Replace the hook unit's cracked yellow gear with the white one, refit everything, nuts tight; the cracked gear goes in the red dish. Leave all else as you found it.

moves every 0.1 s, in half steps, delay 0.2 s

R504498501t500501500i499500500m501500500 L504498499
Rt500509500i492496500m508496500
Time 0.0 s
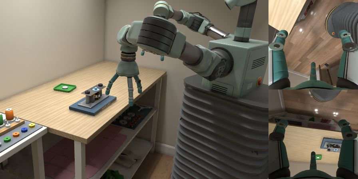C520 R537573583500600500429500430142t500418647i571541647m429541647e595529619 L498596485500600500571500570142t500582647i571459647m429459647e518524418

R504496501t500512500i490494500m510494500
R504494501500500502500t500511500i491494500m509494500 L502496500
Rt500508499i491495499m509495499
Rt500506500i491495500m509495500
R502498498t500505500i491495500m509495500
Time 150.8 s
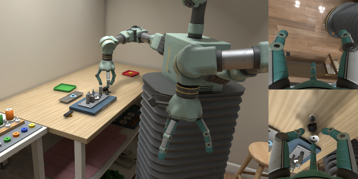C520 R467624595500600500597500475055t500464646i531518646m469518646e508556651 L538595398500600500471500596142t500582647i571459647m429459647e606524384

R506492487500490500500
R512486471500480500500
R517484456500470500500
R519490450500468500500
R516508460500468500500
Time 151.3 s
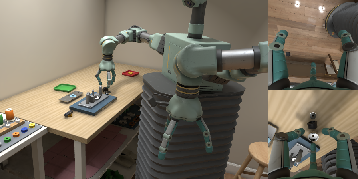C520 R468623592500600500598500482055t500464646i531518646m469518646e507555651 L538595398500600500471500596142t500582647i571459647m429459647e606524384

R509526477500472500500
R505542493
R502552498
R502548500
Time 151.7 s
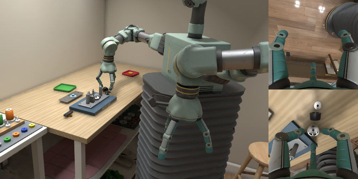C520 R470625586500600500600500499055t500464646i531518646m469518646e502554648 L538596398500600500471500596142t500582647i571459647m429459647e606524384

R502538500t500504500i497498500m503498500
R502522500498498500500t500511500i490494500m510494500
R502508500500496500500t500511500
R502502502500496500500t500511500i490494500m510494500
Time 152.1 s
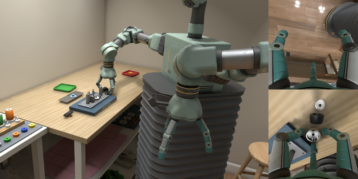C520 R470633586500600500600500501052t500466646i530517646m470517646e500556647 L538596398500600500471500596142t500582647i571459647m429459647e606524384

R502498502t500501500i499499500m505497500
Rt500504498i494496497m506497497
Rt500508496i488492494m511494494
Rt500512495i484491493m514492493
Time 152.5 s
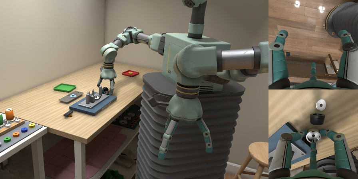C520 R470633586500600500600500503040t500472647i525515648m476514648e500557647 L538596398500600500471500596142t500582647i571459647m429459647e606524384

Ri485491494m513492494
R502486500
R502468500i486491494
R500436498500502500500
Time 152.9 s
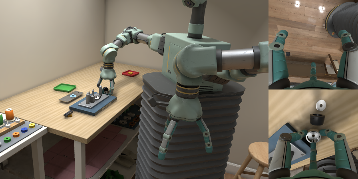C520 R470634586500600500600500503038t500473646i524514647m477513646e500557647 L538596398500600500471500596142t500582647i571459647m429459647e606524384

R501406496500504500500e508470503
R496384485500508500500
R490376468500512500500
R482388441500516500500
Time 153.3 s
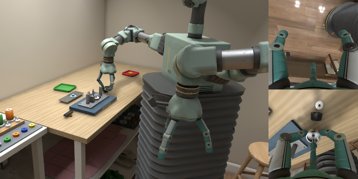C520 R470623586500600500600500501038t500473646i524514647m477513646e501555647 L538596398500600500471500596142t500582647i571459647m429459647e606524384

R472414413500518500500
R465444392500518500500
R459470377500518500500
R461492377500516500500
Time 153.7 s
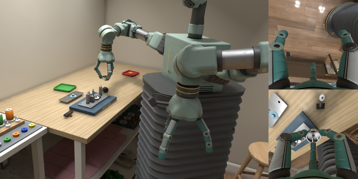C520 R466606575500600500600500492038t500473646i524514647m477513646e495547642 L538595398500600500471500596142t500582647i571459647m429459647e606524384

R464508386498516500500
R473526409498516500500
R480542441498518500500
R490544468500514502500i487490494m513493495e474518470
